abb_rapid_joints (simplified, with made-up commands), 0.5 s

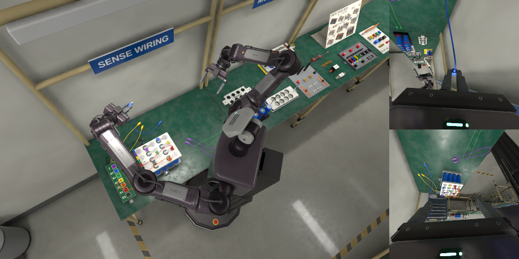R joints 32 147 -62 122 -19 68 46, 268 -420 446, 23 63 -74, -94 34 0, 110. L joints 98 8 -91 43 -51 60 36, 626 -111 509, -17 -88 -43, 93 -30 23, 11. Torso joints 832. Base. Camera 183 390 1560, 7 -42 -91, -95 -30 7
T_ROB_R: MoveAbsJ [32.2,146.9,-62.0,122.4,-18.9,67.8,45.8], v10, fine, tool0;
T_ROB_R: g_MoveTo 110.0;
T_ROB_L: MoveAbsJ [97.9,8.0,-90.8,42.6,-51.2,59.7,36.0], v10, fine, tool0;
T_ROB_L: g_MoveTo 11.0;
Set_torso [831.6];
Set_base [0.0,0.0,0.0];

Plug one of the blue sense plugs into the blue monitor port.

T_ROB_R: MoveAbsJ [32.2,146.9,-62.1,122.3,-18.8,67.9,45.7], v10, fine, tool0;
T_ROB_L: MoveAbsJ [86.9,18.7,-83.8,44.0,-42.9,40.4,34.3], v400, fine, tool0;
T_ROB_L: g_MoveTo 0.0;
Set_base [0.1,-0.1,0.0];
